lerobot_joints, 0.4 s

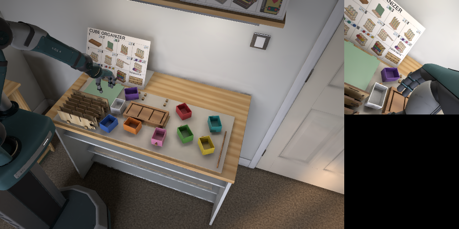R joints -72 25 117 8 0, 209 493 236, -4 -11 -99, 31 94 -12, 45, tips 15 17 124, 21 76 125, 4 77 125. Torso joints 758. Base. Camera 775 -276 1108, -17 62 -76, 95 30 3
{"j1.pos": -71.5, "j2.pos": 25.1, "j3.pos": 116.8, "j4.pos": 7.8, "j5.pos": -0.1, "grip.pos": 46, "thumb_x.pos": 15.1, "thumb_y.pos": 16.9, "thumb_z.pos": 124.4, "index_x.pos": 21.1, "index_y.pos": 76.4, "index_z.pos": 125.3, "middle_x.pos": 4.2, "middle_y.pos": 76.6, "middle_z.pos": 125.2, "t1.pos": 757.5, "forward.pos": 0.0, "left.pos": 0.0, "turn_left.pos": 0.0}

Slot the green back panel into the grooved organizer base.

{"j1.pos": -78.3, "j2.pos": 39.3, "j3.pos": 102.9, "j4.pos": 8.8, "j5.pos": 0.1, "grip.pos": 46, "thumb_x.pos": 15.1, "thumb_y.pos": 16.5, "thumb_z.pos": 124.2, "index_x.pos": 21.1, "index_y.pos": 76.3, "index_z.pos": 125.4, "middle_x.pos": 4.1, "middle_y.pos": 76.5, "middle_z.pos": 124.7, "t1.pos": 757.5, "forward.pos": -0.1, "left.pos": 0.0, "turn_left.pos": 0.0}
